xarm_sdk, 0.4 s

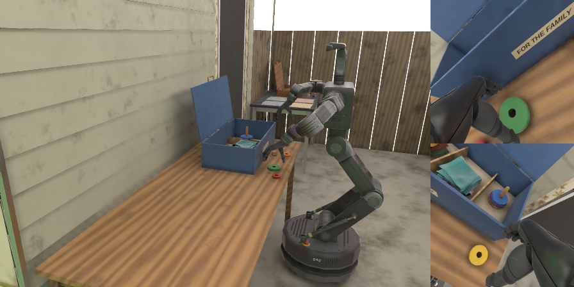R 337 -219 977, -21 0 -98, 98 0 -21, 87, tips 15 -4 124, 21 98 125, 4 98 125, -12 98 122, -28 98 106. L 311 261 839, 0 0 -100, -100 -1 0, 96, tips 15 10 124, 21 -102 126, 4 -103 125, -12 -104 122, -28 -102 103. Base. Camera -21 2176 1572, 33 -89 -31, -94 -35 1
right.set_servo_cartesian([336.9, -219.1, 977.3, -167.9, 0.2, 90.2])
right.set_gripper_position(770)
right.move_thumb(15.0, -4.1, 124.4)
right.move_index(21.0, 97.7, 125.5)
right.move_middle(4.1, 97.9, 125.2)
right.move_ring(-12.1, 98.5, 121.6)
right.move_little(-27.6, 98.0, 105.6)
left.set_servo_cartesian([310.8, 260.8, 838.8, 180.0, -0.1, -89.6])
left.set_gripper_position(850)
left.move_thumb(14.9, 9.6, 123.8)
left.move_index(21.1, -101.7, 125.6)
left.move_middle(3.9, -103.3, 125.4)
left.move_ring(-12.4, -104.1, 121.5)
left.move_little(-27.8, -102.4, 103.3)
base.move(0.0, 0.0, 0.0)

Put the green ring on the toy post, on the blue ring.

right.set_gripper_position(765)
right.move_thumb(15.3, -3.8, 124.1)
right.move_index(21.1, 97.7, 125.5)
right.move_ring(-12.2, 99.0, 121.7)
right.move_little(-27.6, 98.2, 106.0)
left.set_servo_cartesian([312.0, 260.5, 834.9, 179.9, 0.0, -89.6])
left.move_thumb(14.8, 9.2, 123.6)
left.move_index(21.2, -103.3, 125.4)
left.move_middle(3.9, -102.8, 125.4)
left.move_little(-27.8, -102.4, 102.8)
base.move(0.1, 0.0, 0.0)
